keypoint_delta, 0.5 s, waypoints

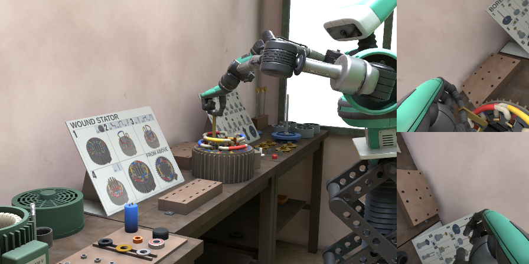R 182 175 2096, -1 94 33, -99 -5 10, 13, tips 17 27 106, 17 67 108, 6 44 74, -10 40 66, -22 39 60. L 58 281 1809, -9 99 8, 73 12 -67, 0, tips 17 -37 106, 20 -52 108, 7 -44 65, -10 -43 57, -22 -41 52. Base. Camera 1250, 0 18 98, 100 -1 0

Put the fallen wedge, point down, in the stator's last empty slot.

R491476650529506395528518422t500500500i500500500m500500500r500500500l500500500 L500503500503501497496500503t501497498i500503498m500500501r500500500l500500500
